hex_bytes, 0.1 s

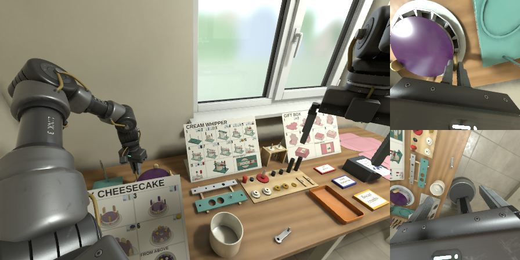R 306 190 275, 0 100 0, 77 0 -64, 110. L -276 520 554, 0 100 -1, -97 0 23, 11. Base. Camera 1358, 0 47 88, 100 0 0

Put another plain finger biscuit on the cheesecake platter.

80080080080080080000080580183E800800800E99800800800
